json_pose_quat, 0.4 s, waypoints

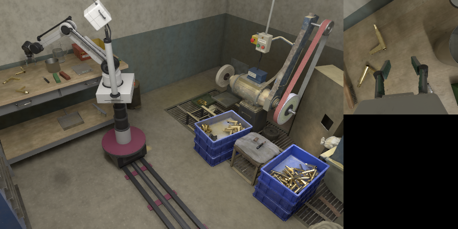R 869 -281 1015, 28 -37 -89, -92 -38 -13, 60. Base. Camera -451 2126 2179, -2 -80 -60, -100 2 1
{"arm": {"position": [0.869, -0.281, 1.015], "rotation": [0.073, 0.799, -0.553, 0.225], "gripper": 0.060}, "base": [0.000, 0.000, 0.000]}

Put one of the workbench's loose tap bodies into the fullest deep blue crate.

{"arm": {"position": [0.991, -0.339, 1.006], "rotation": [0.119, 0.864, -0.422, 0.247], "gripper": 0.054}}
